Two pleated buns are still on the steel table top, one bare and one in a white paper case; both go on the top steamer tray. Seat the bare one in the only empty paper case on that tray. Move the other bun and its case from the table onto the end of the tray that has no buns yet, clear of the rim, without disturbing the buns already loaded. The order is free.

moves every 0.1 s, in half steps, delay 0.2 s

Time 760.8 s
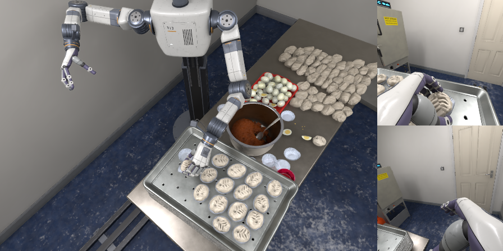C556 R367702452553567447440486422096t515488623i521606624m504606625r487607622l472604602e336698574 L468772375436576487499517599053t515487624i521420626m504419626r488424622l472423609e537766475

L436562499499474498500e475498497
L457570498e479502501
L478562499500494500500
L495546499
L498532501
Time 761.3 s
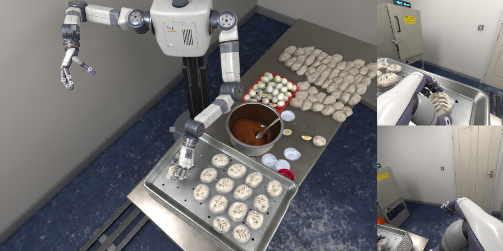C556 R366702452553567447440486422096t515488623i521606624m504606625r487607622l472604602e336697574 L455787375440576475482517597053t515487624i521420626m504419626r488424622l472423609e530767475

L500514500
hold
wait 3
Lt500500501i500498500m500499499r500499500l500498500
Lt500509501i500490501m500491500r500488501l500488499
Lt500517500i500480500m500482500r500480500l500478496
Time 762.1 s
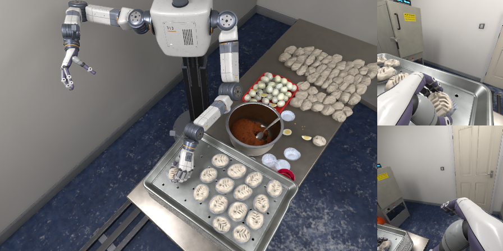C556 R366702452553567447440486422096t515488623i521606624m504606625r487607622l472604602e336697574 L455789375440576475482517597053t515487624i521420626m504419626r488424622l472423609e529769476

Lt500519499i500480499m500480500r500477499l500478494
Lt500515498r500483498
Li500495499
hold
Lt500501500
